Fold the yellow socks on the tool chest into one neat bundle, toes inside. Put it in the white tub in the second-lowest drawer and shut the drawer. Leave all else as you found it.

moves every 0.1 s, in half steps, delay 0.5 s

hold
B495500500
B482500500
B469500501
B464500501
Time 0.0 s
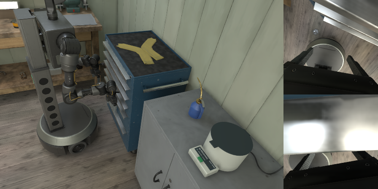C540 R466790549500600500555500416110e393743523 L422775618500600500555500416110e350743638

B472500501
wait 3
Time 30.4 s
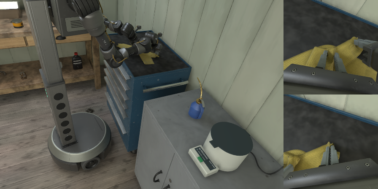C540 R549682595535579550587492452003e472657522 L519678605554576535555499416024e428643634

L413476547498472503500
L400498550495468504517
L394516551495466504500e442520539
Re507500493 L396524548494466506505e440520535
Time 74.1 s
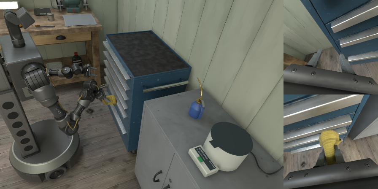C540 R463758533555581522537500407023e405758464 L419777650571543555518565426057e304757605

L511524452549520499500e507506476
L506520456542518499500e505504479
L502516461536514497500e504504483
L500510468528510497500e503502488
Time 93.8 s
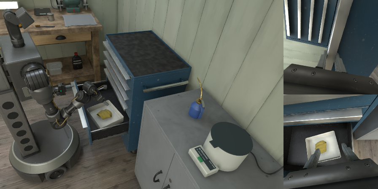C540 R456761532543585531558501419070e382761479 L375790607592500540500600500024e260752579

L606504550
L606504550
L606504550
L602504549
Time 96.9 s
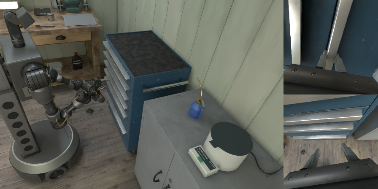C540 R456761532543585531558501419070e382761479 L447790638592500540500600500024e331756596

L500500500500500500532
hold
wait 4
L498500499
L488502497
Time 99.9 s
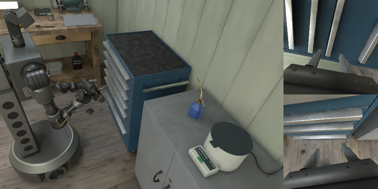C540 R456761532543585531558501419070e382761479 L422791628591501541500600500056e302761591

done
